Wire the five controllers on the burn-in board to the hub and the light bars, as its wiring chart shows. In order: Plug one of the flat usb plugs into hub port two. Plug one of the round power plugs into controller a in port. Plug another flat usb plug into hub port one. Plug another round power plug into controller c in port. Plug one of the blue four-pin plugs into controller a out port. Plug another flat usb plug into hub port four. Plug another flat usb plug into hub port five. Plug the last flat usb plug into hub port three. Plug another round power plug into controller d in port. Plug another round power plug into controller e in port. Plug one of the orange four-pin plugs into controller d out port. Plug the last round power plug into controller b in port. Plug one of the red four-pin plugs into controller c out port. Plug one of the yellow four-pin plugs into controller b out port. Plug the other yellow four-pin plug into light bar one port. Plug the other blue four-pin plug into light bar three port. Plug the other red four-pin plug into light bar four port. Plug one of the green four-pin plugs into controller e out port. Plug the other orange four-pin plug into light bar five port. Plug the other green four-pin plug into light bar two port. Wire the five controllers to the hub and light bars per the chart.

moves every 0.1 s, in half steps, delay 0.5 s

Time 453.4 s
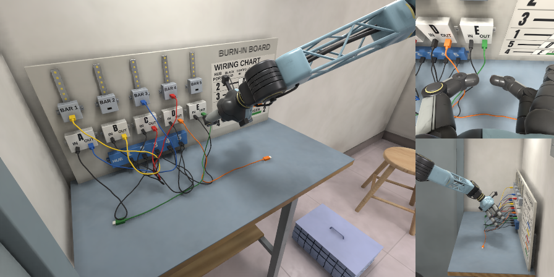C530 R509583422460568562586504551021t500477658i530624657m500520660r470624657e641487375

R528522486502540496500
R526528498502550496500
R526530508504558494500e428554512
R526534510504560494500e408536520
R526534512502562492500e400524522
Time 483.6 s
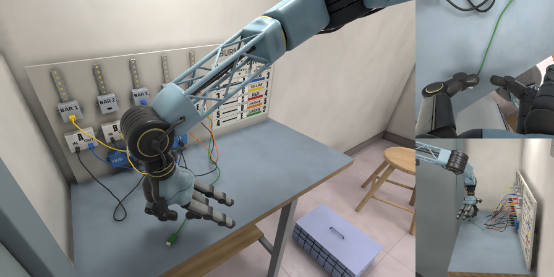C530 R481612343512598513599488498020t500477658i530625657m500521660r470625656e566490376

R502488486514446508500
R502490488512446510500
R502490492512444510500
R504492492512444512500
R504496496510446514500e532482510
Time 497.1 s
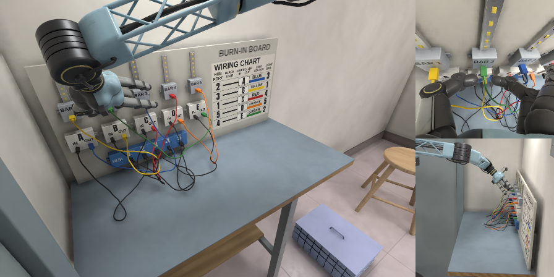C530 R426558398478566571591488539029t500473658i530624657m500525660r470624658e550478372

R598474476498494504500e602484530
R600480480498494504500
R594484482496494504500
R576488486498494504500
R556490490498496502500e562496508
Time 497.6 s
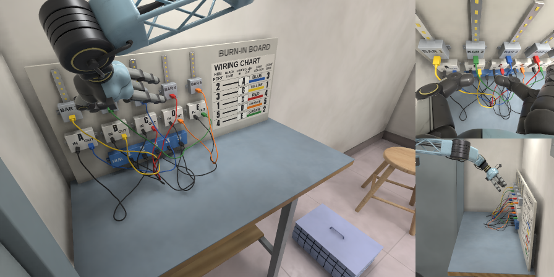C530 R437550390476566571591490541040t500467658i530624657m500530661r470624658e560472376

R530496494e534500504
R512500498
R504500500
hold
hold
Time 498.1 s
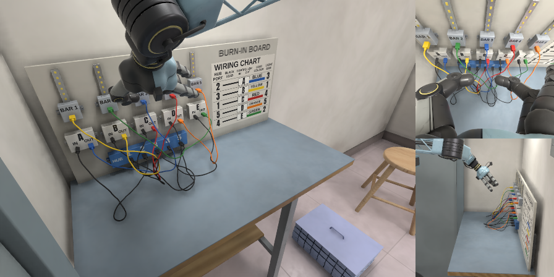C530 R461544385468566568588495547040t500467658i530624657m500530661r470624658e585467383

hold
R496518502t500504500m500498499r500501499
R492538502502502498500t500507500m500494499
R486562504504506496500m500491500
R478578506504506494500m500495500e452546492
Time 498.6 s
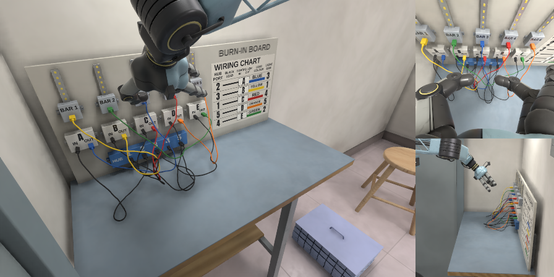C530 R466544384468566567588495547040t500467658i530624657m500530661r470624658e590467383

R478586510504506494500m500495500e450556488
R476582514506506496500t500502500m500496500e450554486
R474568524504504496500t500502500m500496500e460540488
R470550534t500504500e470530490
R468534544t500504500
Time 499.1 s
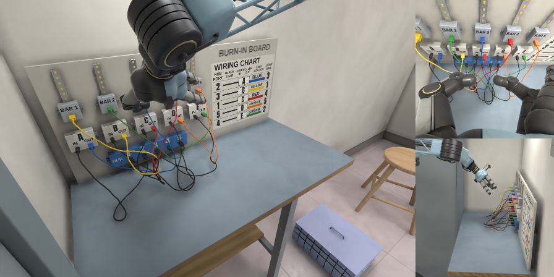C530 R464551384470566569589493545030t500472658i530624657m500525660r470623658e585471382

R470526548500500500500t500503499i500499502m500495498r500501499
R472522546t500500499i500501500m500499500r500502498
R474520542t500501499m500498499
R478520538t500501500m500502501
R480518532r500503497
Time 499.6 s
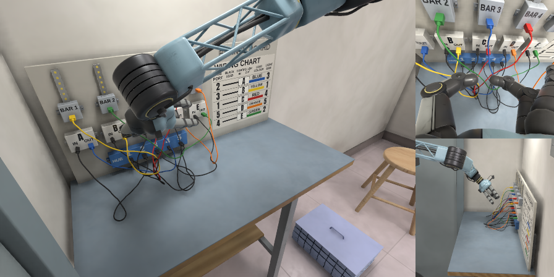C530 R457571390476565572590488541021t500475658i530624657m500519660r470623658e574483379

R484518528e490520494
R488518524e496516496
R492516518e492512496
R492510514i500501498
R494506508t500501500
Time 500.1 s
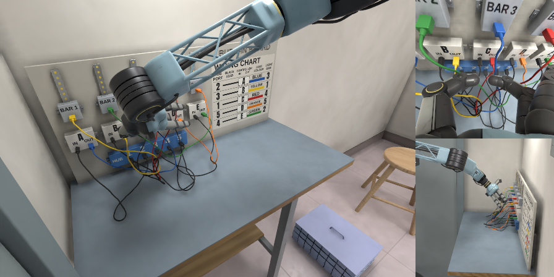C530 R450577402477565572590487541016t500478658i530624657m500517659r470623659e568486378

Ri500503497
Ri500505494
Ri500506493
Rm500501500
R500500502i500506493
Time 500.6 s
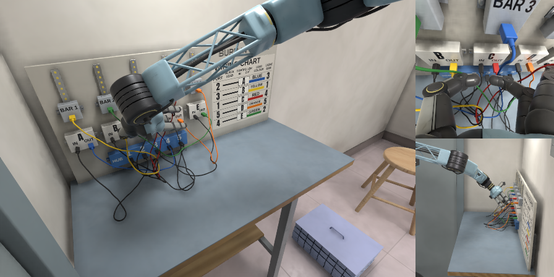C530 R446582408477565572590487541017t500478658i530624658m500518660r470622659e566489376

Ri500506492
Ri500506492
R498504504i500507491
R494508508i500507490
R492512510t500500501i500508490
R492512510i500508490
R496508508i500507490
R498506506i500506491
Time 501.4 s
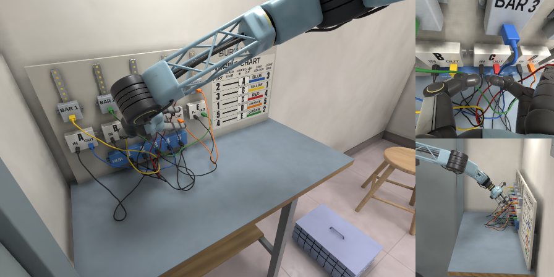C530 R446582408476565572590488541017t500479658i530625657m500519660r470622659e566489376

R500504504i500506492
Ri500505492
Ri500504493m500500501
Rt500500499i500504494
Ri500504494
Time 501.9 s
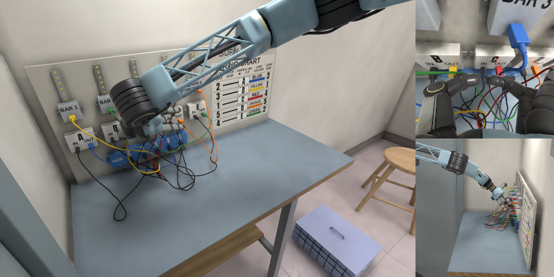C530 R444584410476565572590488541017t500479658i530630651m500519660r470622659e564490375

R500500502i500503494m500499500
R498500504i500503494
R498502506t500503500i500495504m500496500r500502498
Rt500505500i500494506m500494499
Ri500494506
R500500500t500504500m500495500r500503497
Rt500499500m500495500
Rt500498500
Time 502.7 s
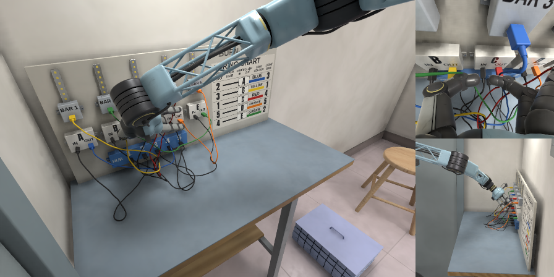C530 R444585411476565572590488541016t500479658i530632650m500518660r470622659e564491375

Rm500495500
Rt500503499m500497498r500503497
Rt500510495i500499501m500487492r500501499
Rt500518490i500496504m500476483r500498502
Rt500523485i500492506m500469474r500495504
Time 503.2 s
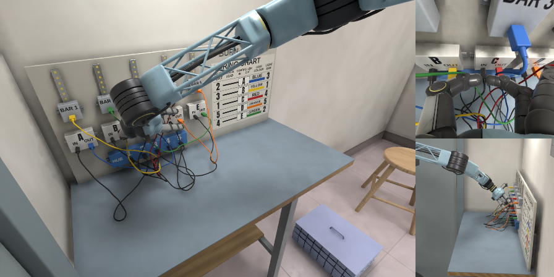C530 R444585411476565572590488541005t500483658i530623659m500511660r470621660e564491375

Ri500491507m500468474r500493505
Rt500524484i500492506r500492506
Rt500521487i500492506m500474481r500492505
R500502502i500492505r500492505
R498500504i500492505m500473480
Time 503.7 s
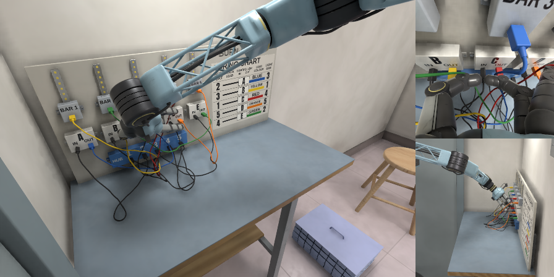C530 R444585411476565572590488541004t500482658i530621660m500509660r470619662e564491375

Ri500492505m500472479r500493504
Ri500492505r500493504
R500500500500500500500i500492505r500493504
Rr500494503
Rt500520486
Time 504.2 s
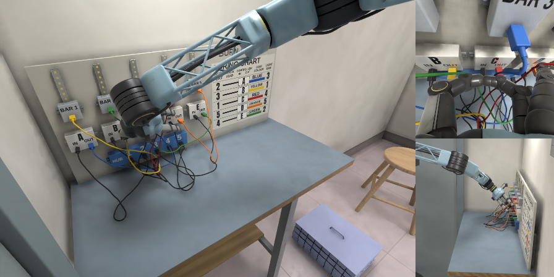C530 R444585411476565572590488541000t500487656i530610668m500504657r470608670e564491375

Rr500496502
Rr500495502
hold
Rt500517489i500502499m500477483r500500499
Rt500506495i500512492m500492494r500513492
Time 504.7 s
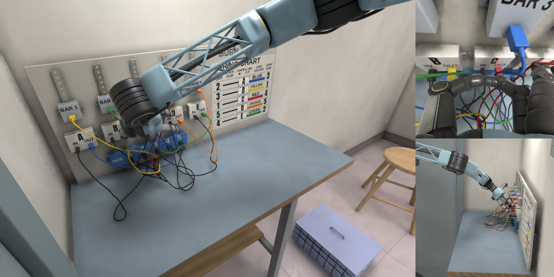C530 R444584411477565572591488540000t500488657i530603673m500504657r470602673e564490375

Rt500496500i500514491m500509502r500520487
Rt500493501i500514490m500513503r500518488
Rt500493501i500515488r500512491
Rt500494501i500511490r500508494
Rt500495501i500510490r500505496
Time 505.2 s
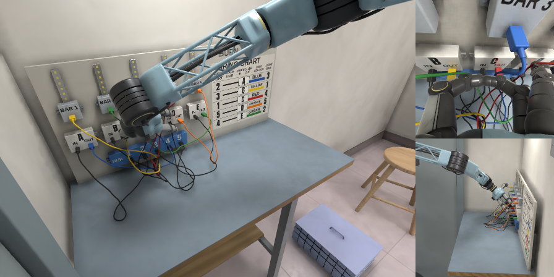C530 R444584411477565572591488540000t500487657i530604673m500504657r470601673e564490375

Rt500497501i500509491
R500502500i500509491
R500504500i500507493
R500506500500498500500t500500501i500504495
R500506502t500501501i500500499
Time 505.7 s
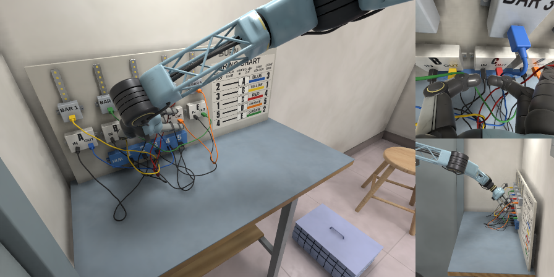C530 R443584411476565572591488541012t500481657i530622659m500516660r470622659e564490375

R500506502i500499500
Rt500502500i500499500
Ri500501499
Rt500502500i500501499m500501501
Rt500502500m500500501
